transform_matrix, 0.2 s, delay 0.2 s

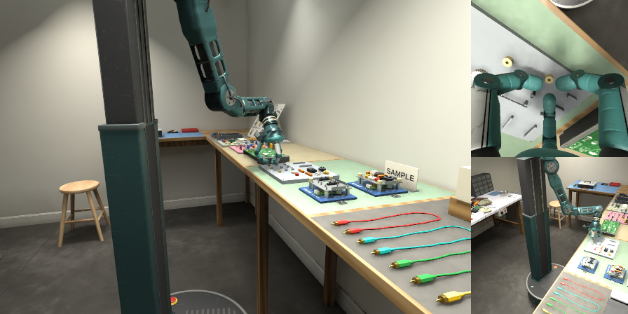R 360 205 22, 0 0 -100, -28 96 0, 20, tips 0 -18 137, 16 9 136, -15 9 136. Base. Camera 154 -867 277, 5 98 -20, 100 -6 -2
matrix: -0.959 -0.282 -0.002 0.360 -0.282 0.959 -0.002 0.205 0.002 -0.001 -1.000 0.022; gripper: 0.020; thumb: 0.000 -0.018 0.137; index: 0.016 0.009 0.136; middle: -0.015 0.009 0.136
base: 0.000 0.000 0.000

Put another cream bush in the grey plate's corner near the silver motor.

matrix: -0.959 -0.282 -0.004 0.360 -0.282 0.959 0.008 0.204 0.001 0.009 -1.000 0.000; index: 0.015 0.009 0.136
